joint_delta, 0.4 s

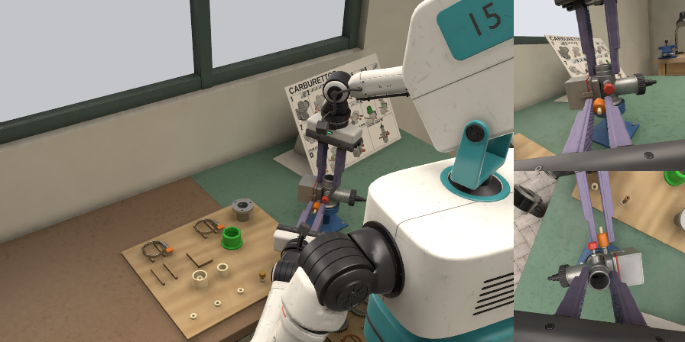R joints 113 1 -125 63 -52 73 107, 544 -24 142, 1 0 -100, 85 53 0, 34. L joints 1 27 -33 111 -151 7 -6, 509 26 89, 77 -64 -2, -64 -77 1, 18. Torso joints 388. Base. Camera -437 557 914, 78 -30 -55, -36 -93 1

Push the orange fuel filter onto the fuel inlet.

R498502500498501500495466 L513472504480557513429482 B500500500
